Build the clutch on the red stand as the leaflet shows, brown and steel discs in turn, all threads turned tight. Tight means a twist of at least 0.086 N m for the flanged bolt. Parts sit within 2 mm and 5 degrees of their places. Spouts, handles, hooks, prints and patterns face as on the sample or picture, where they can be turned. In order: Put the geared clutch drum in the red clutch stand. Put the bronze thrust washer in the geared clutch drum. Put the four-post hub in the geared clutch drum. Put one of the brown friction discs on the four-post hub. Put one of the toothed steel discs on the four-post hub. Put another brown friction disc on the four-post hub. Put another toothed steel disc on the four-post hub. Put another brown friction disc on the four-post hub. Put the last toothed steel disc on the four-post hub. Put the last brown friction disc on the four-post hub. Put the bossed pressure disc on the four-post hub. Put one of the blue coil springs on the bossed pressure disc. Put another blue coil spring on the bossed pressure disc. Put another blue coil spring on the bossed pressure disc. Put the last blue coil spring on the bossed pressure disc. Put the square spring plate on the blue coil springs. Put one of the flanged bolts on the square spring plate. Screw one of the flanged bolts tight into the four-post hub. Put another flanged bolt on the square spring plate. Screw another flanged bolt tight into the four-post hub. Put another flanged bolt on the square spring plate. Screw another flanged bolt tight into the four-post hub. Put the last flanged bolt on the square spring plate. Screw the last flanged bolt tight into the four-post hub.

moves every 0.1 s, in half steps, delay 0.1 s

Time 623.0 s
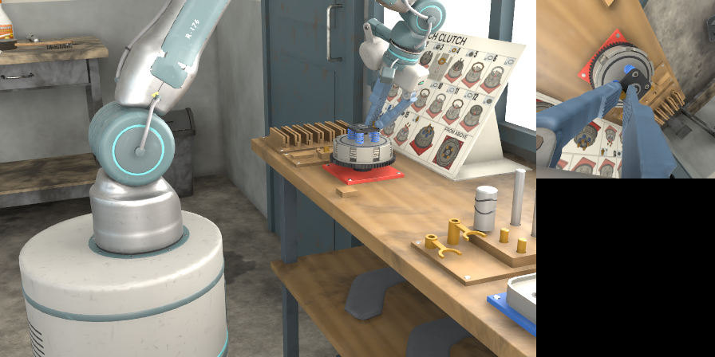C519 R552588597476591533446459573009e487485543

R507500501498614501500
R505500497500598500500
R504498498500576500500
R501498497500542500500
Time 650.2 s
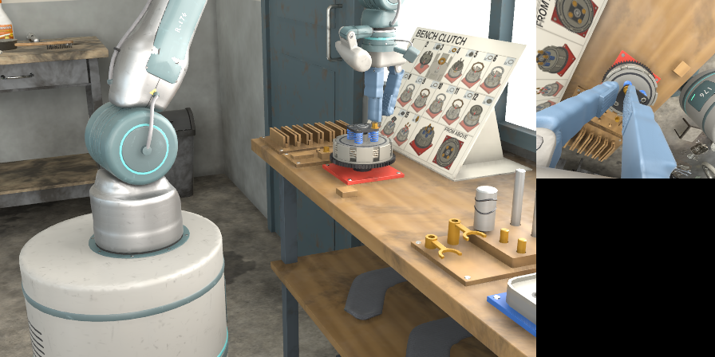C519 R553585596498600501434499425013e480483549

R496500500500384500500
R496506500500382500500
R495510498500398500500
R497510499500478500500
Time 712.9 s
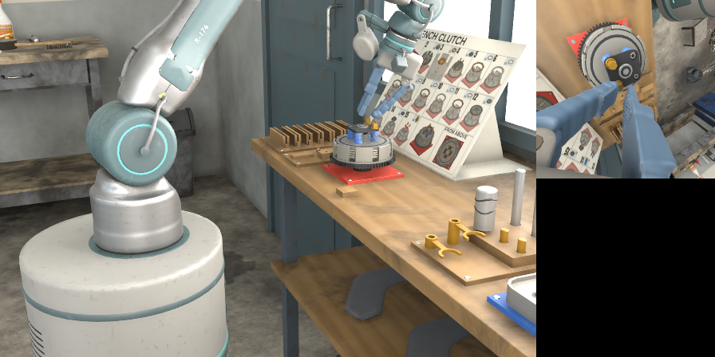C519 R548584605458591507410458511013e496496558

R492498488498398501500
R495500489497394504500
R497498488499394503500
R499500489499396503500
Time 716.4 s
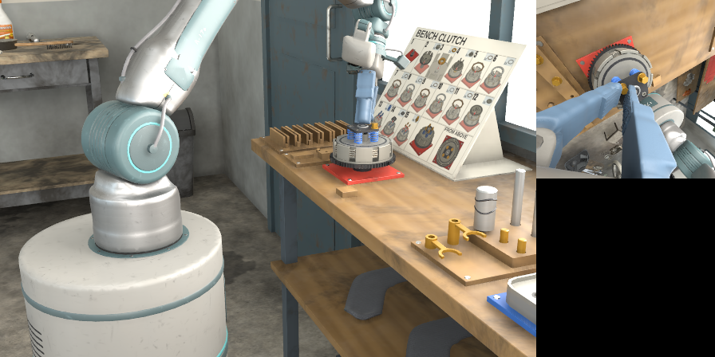C519 R547589602481590462461457418008e492498569

R497514499501532502500
R496514497
hold
hold
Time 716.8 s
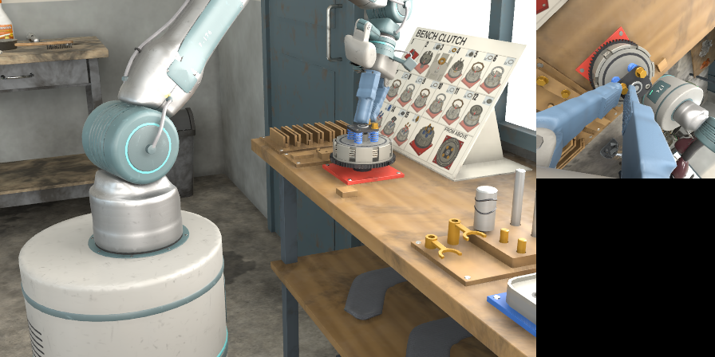C519 R547589603474590466447457427008e494500569

R496514497503526501500
R496514502503552501500
R496514502503562501500
R498514501500554500500
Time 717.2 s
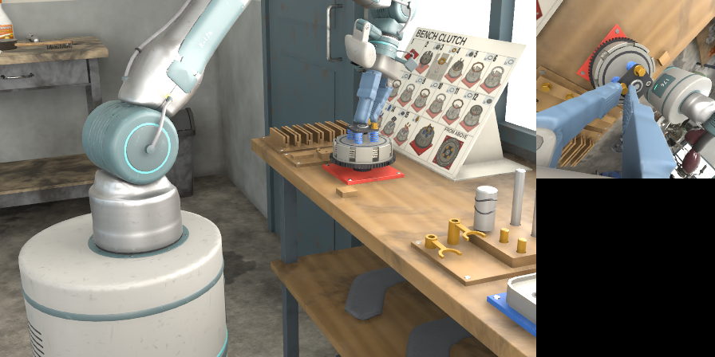C519 R547589604467591473432457440008e496500567

R497514499500532500500
R496514497500514500500
hold
hold
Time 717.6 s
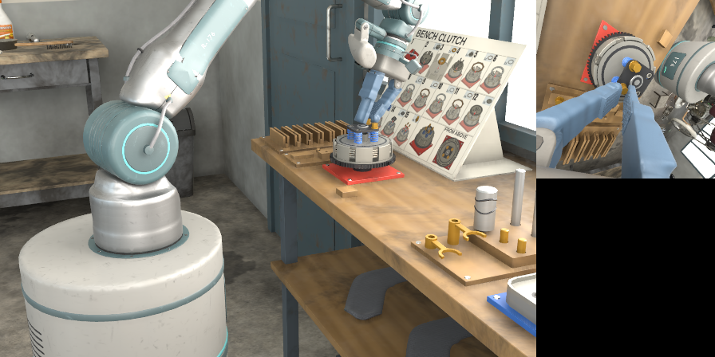C519 R547589604463591480421458455008e497500566

R497514499500526500500
R498514501502552499500
R501514502503560501500
R500514500502552499500
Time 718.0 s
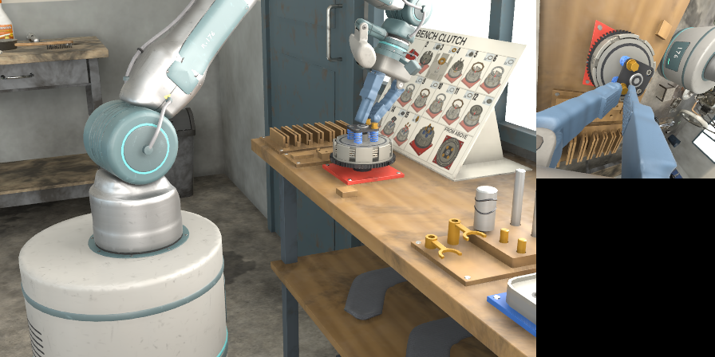C519 R547589605459591489413458473008e498499563

R500514500500534500500
hold
hold
hold
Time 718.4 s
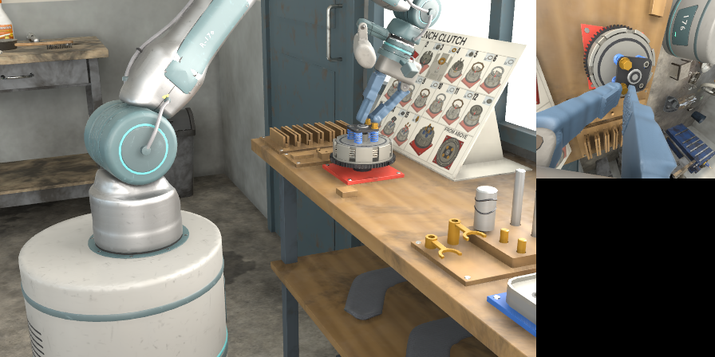C519 R548589606458591497410458491008e498499561

R499514498502526499500
R500514500502552499500
R503514501502560499500
R502514499500552500500
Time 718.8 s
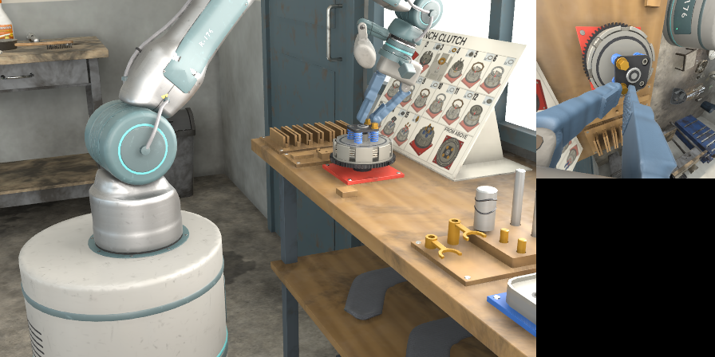C519 R548588606459591508410458511008e497496557

R499514498500534500500
hold
hold
R499514498498514501500
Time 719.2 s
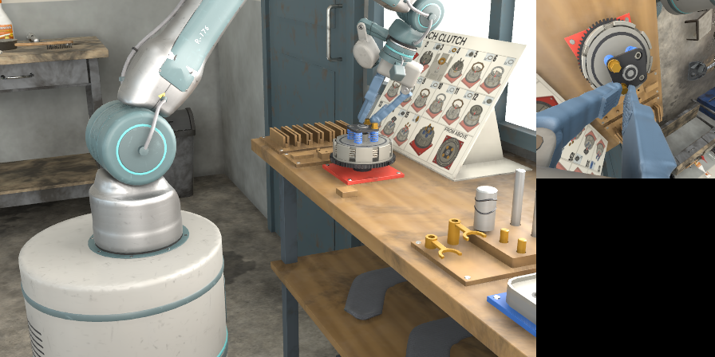C519 R549588607461591516414458528008e496495555

R499514498500526500500
R501514497500530500500
R499514498500524500500
R498514496500514500500
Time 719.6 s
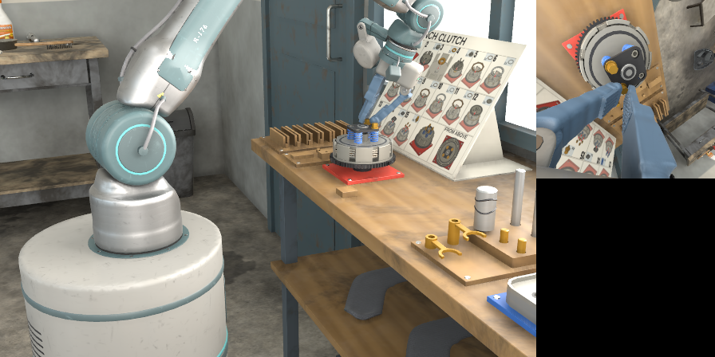C519 R549589607464591522419458541008e495493553

R498514496500506500500
hold
hold
R496512497500500500510
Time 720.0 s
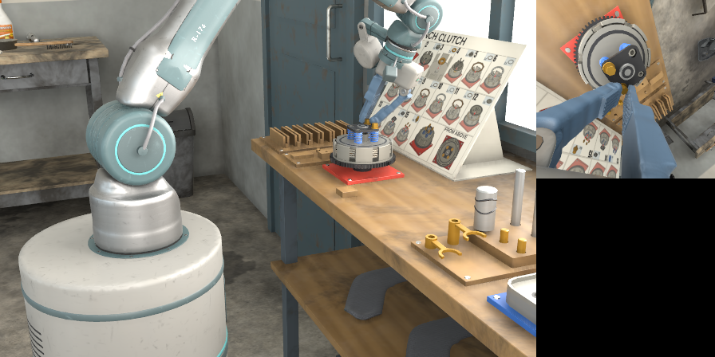C519 R549589607464591523421458545008e495493553

R496508497500500500505
R496506497
R498502496
R498498496
R498494496
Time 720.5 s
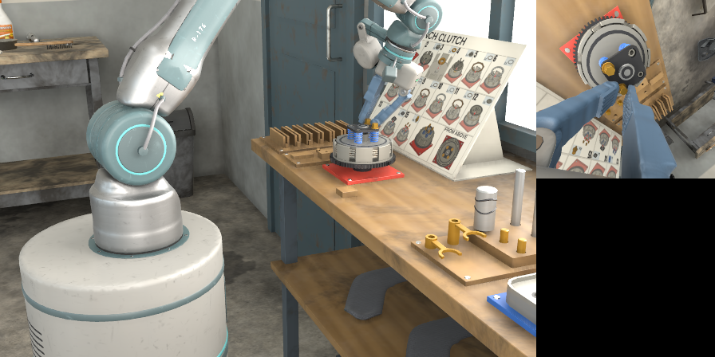C519 R549589607464591523421458545013e494492553

R498482496
R498472496500498500500
R496474497500484500500
R494486496499464498500
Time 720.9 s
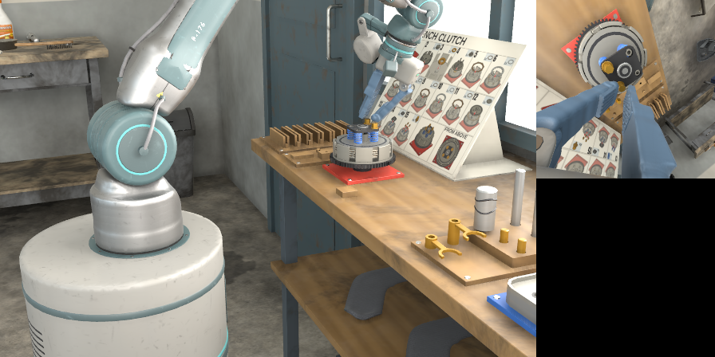C519 R549585606464591522419458541013e493492552

R490496494497436499500
R491498491498412501500
R492500488498398501500
R494500487496392502500
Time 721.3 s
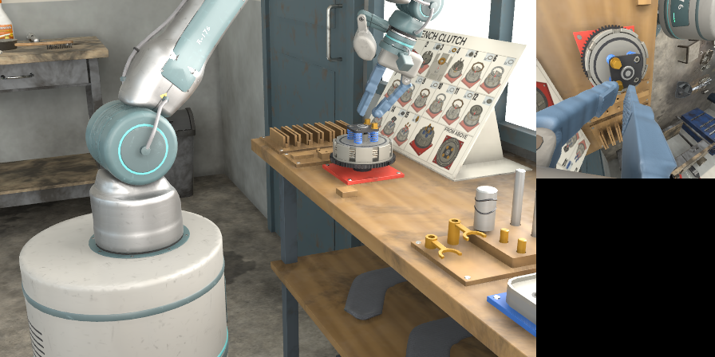C519 R548585605458591498410458492013e497497559

R494498487496390502500
R495498489497392504500
R497500488499394503500
R499500489500400500500
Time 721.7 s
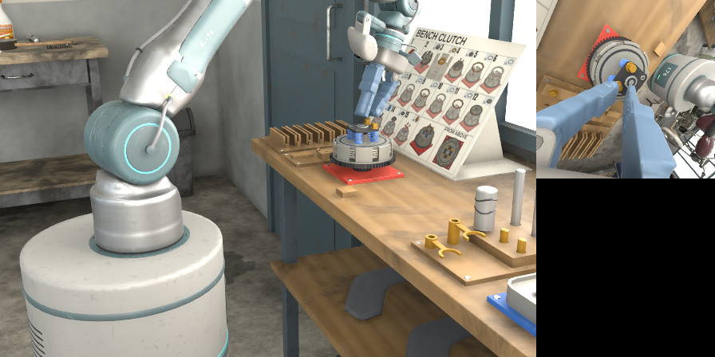C519 R547585602471590468441457431013e494499567

R501500493500418500500
R500500496500442500500
R501500497500468500500
hold
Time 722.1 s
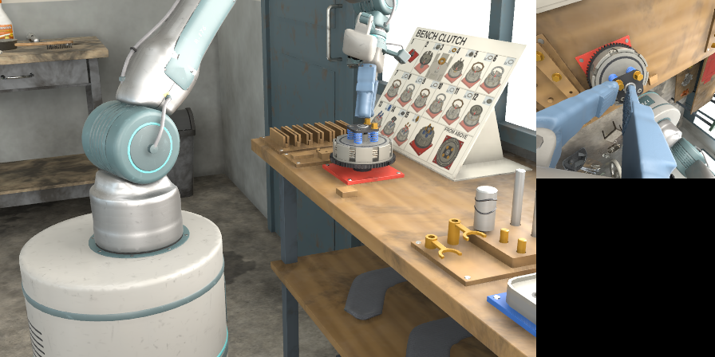C519 R547585602487590459477457413013e488496569

hold
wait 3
R498496496
hold
hold
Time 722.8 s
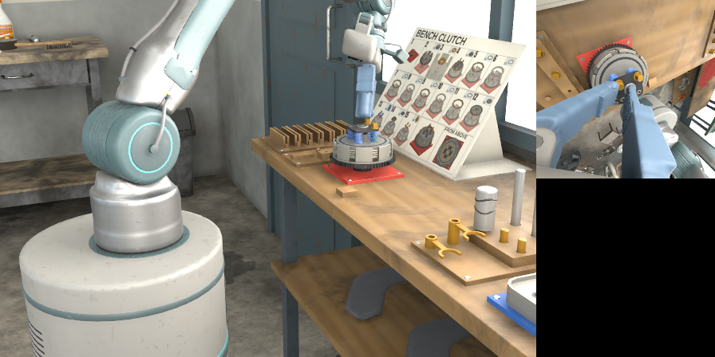C519 R547585602487590459477457413013e488496568

hold
R498504496500488500500
R499508494502478499500
R499510494502472499500
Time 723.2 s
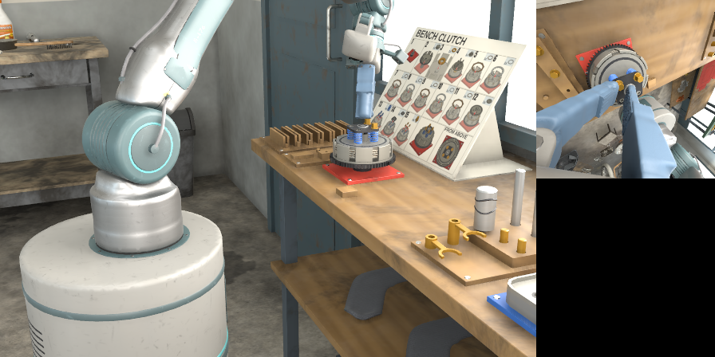C519 R547586601491590458484457411013e487495568

R500510496501476497500
R501510497499484498500
R499510498
R499510498
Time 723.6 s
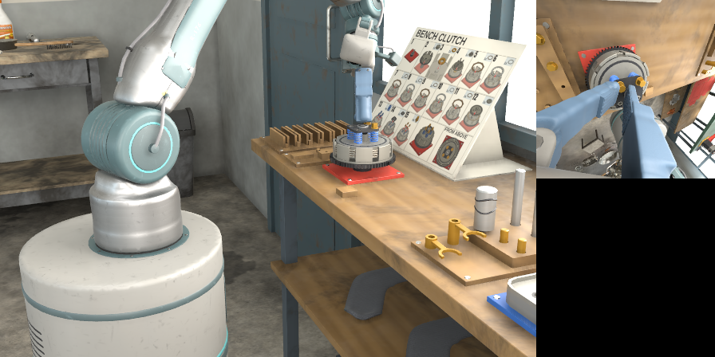C519 R548588601497591458494458410012e485494568

hold
hold
hold
R498500496500500500487
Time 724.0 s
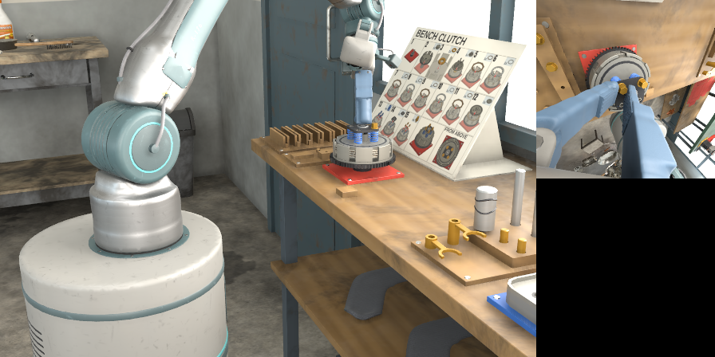C519 R548589601497590457494457410013e485494568

hold
hold
hold
hold
hold
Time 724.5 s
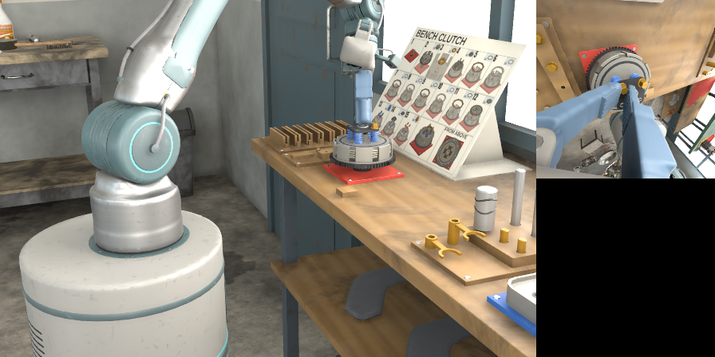C519 R548589601497590457495457410009e485494568

hold
hold
R496508497501520502500
R496512500501540502500
R496514500501556502500
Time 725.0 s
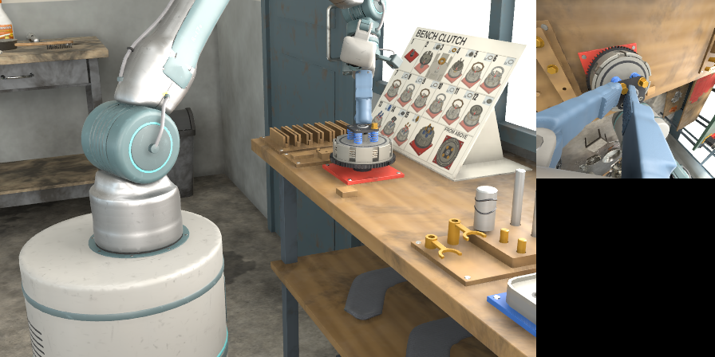C519 R547589602491590458483457411008e488496569

R494514501500562500500
R494514501501566502500
R496514500501564502500
R496514500503556501500
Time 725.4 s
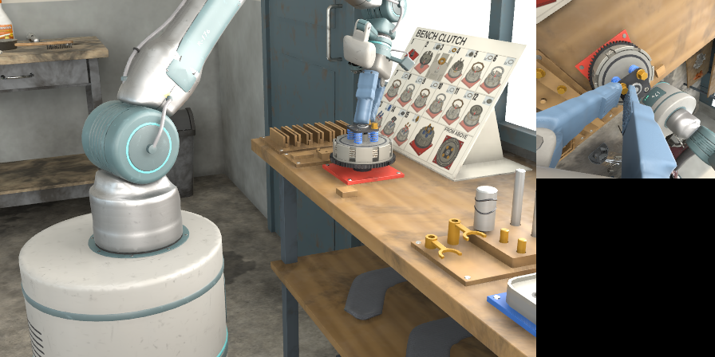C519 R547589603474590466447457427008e494499569

R496514500500544500500
R496514497500526500500
hold
hold
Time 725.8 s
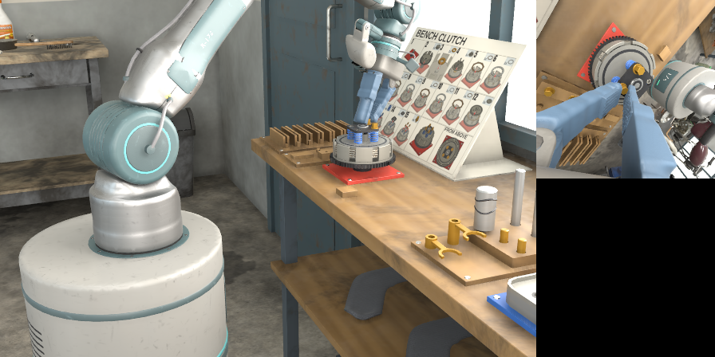C519 R547589604468590472433457439008e496500568

R496514497501526502500
R498514501503552501500
R498514501503562501500
R498514501500554500500
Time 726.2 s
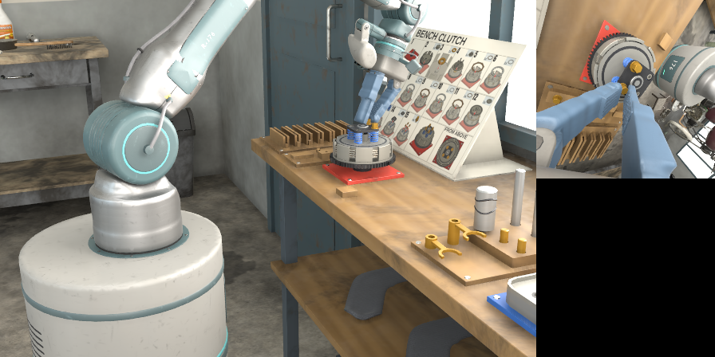C519 R547589605461590482419457459008e498500565

R497514499500534500500
hold
hold
R496514497500526500500
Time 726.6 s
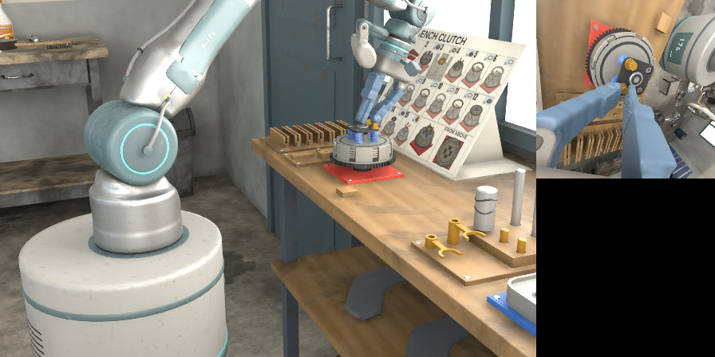C519 R547589605459591488414458471008e498500564

R500514500500552500500
R500514500502562499500
R500514500500554500500
R499514498500534500500
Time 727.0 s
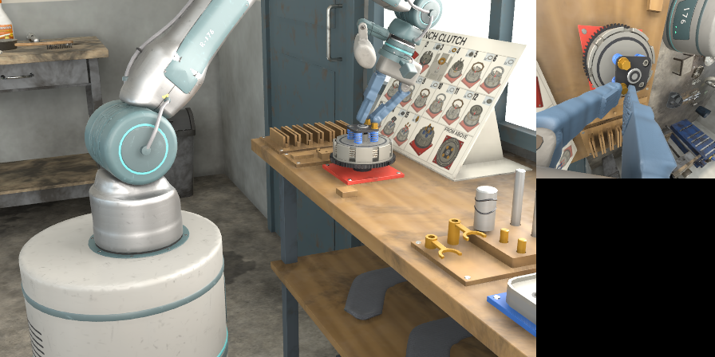C519 R548589606458591504409458504008e498497559

hold
hold
R499514498500526500500
R502514499500552500500
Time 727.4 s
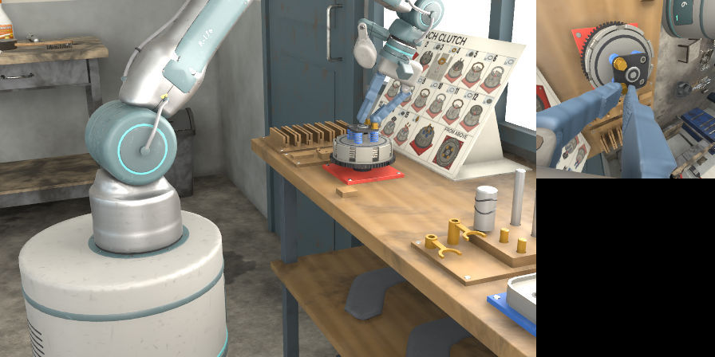C519 R548589606458591508411458514008e498497558

R502512499502560499500
R501514497500552500500
R501514497500532500500
R498514496
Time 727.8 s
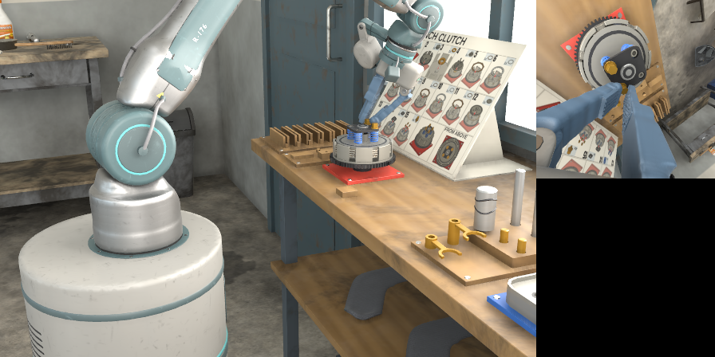C519 R549589607464590523421457543008e495493553

hold
hold
R496510495500502500510
R496508495500502500505
R496506495
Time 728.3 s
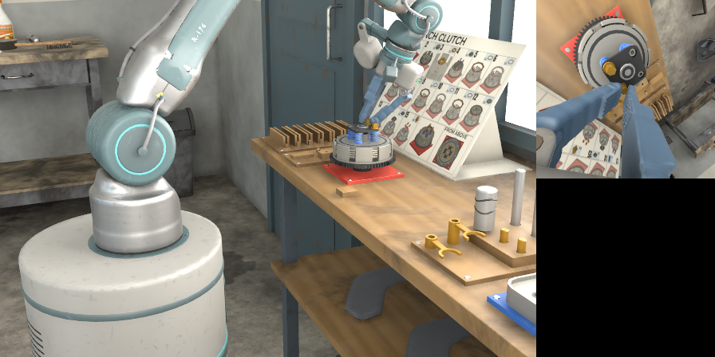C519 R549589607464590524421457545012e494492552

R498502496
R498498496
R498492496
R498482496
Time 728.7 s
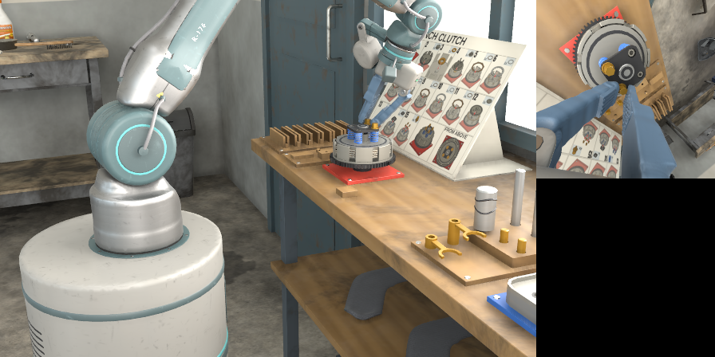C519 R549588607464590523421457545013e494492552

R496472497500496500500
R496474495500478500500
R494486496499456498500
R492496493497430499500
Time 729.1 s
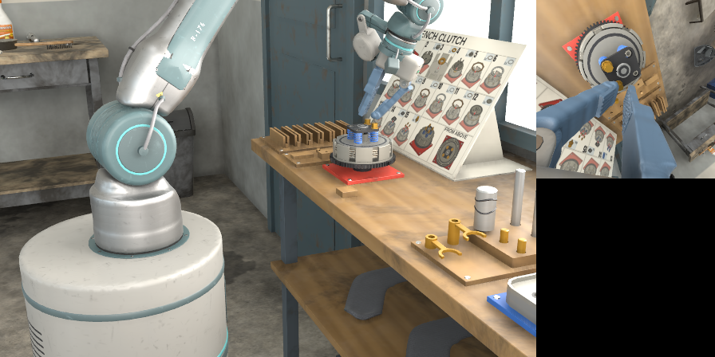C519 R549584606462591518415458532013e494493553

R491498491498410501500
R492498488496398502500
R492498488496396502500
R494498487498394501500
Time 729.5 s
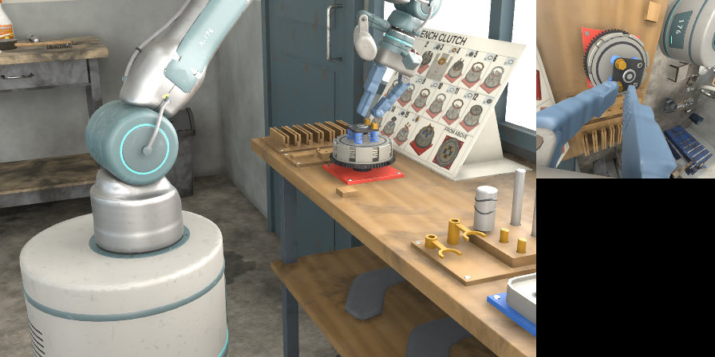C519 R547584604459591488414458472013e497498562

R497498488498394501500
R497500490498396501500
R498502492498404501500
R499502494500422500500
